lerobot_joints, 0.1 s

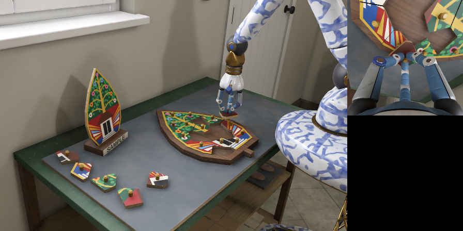R joints -15 28 -8 123 7 30 7, 435 48 95, -1 -1 -100, 100 -9 -1, 7, tips 0 -11 146, 10 5 147, -11 6 147. Torso joints 509. Base. Camera -149 1094 653, 56 -69 -45, -75 -65 6
{"j1.pos": -14.8, "j2.pos": 28.0, "j3.pos": -8.4, "j4.pos": 122.7, "j5.pos": 6.9, "j6.pos": 30.2, "j7.pos": 6.6, "grip.pos": 5, "thumb_x.pos": 0.0, "thumb_y.pos": -10.8, "thumb_z.pos": 146.4, "index_x.pos": 9.8, "index_y.pos": 5.3, "index_z.pos": 146.6, "middle_x.pos": -10.9, "middle_y.pos": 5.7, "middle_z.pos": 146.8, "t1.pos": 508.5, "forward.pos": 0.0, "left.pos": 0.0, "turn_left.pos": 0.0}

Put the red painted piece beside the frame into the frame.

{"j1.pos": -20.8, "j2.pos": 30.2, "j3.pos": -8.1, "j4.pos": 120.4, "j5.pos": 7.3, "j6.pos": 30.4, "j7.pos": 13.1, "grip.pos": 0, "thumb_x.pos": 0.0, "thumb_y.pos": -2.8, "thumb_z.pos": 142.3, "index_x.pos": -1.9, "index_y.pos": -0.4, "index_z.pos": 140.2, "middle_x.pos": 2.0, "middle_y.pos": -1.1, "middle_z.pos": 139.1, "t1.pos": 508.5, "forward.pos": 0.2, "left.pos": 0.0, "turn_left.pos": 0.0}
